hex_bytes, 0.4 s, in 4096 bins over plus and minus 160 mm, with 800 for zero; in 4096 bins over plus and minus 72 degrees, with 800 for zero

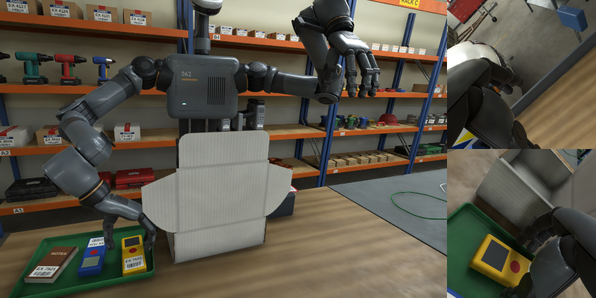R -211 391 493, 1 100 -7, 95 2 32, 63, tips 17 7 123, 27 86 124, 6 87 125, -16 87 121. L 272 21 582, 0 100 0, -21 0 98, 96, tips 17 13 122, 29 -106 123, 6 -107 125, -18 -107 121. Base. Camera 439, 1 29 96, 100 -4 0

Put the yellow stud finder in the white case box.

7FD8148067F37F87FF55C800800800800800800800800800800800800800800800800800800000800800800800800800800800800800800800800800800
